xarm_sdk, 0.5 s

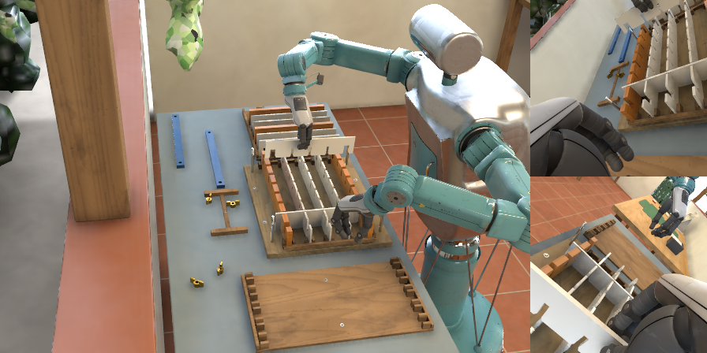R 494 -69 962, 0 0 -100, 0 100 0, 0, tips 15 39 124, 24 53 126, 7 53 125. L 469 348 967, 0 0 -100, -64 77 0, 16, tips 15 -31 124, 23 -62 126, 6 -62 126. Base. Camera 885 1473 1933, -15 -81 -56, -99 17 2
right.set_servo_cartesian([494.4, -69.1, 962.1, -179.9, 0.1, -179.7])
right.set_gripper_position(0)
right.move_thumb(15.2, 38.7, 123.8)
right.move_index(23.8, 52.9, 125.9)
right.move_middle(6.6, 53.4, 124.5)
left.set_servo_cartesian([469.0, 347.8, 967.3, -179.8, 0.0, -140.0])
left.set_gripper_position(138)
left.move_thumb(15.2, -31.3, 124.1)
left.move_index(23.4, -61.9, 125.5)
left.move_middle(5.9, -61.9, 125.7)
base.move(0.0, 0.0, 0.0)

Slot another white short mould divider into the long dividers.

right.set_servo_cartesian([498.4, 52.9, 950.0, -179.9, 0.6, -179.8])
right.move_thumb(18.0, 57.4, 116.0)
right.move_index(21.1, 42.2, 121.6)
right.move_middle(5.2, 46.3, 121.1)
left.set_servo_cartesian([469.0, 347.6, 967.8, -179.7, 0.0, -140.0])
left.set_gripper_position(140)
left.move_thumb(15.3, -31.3, 124.1)
left.move_index(23.4, -62.0, 125.5)
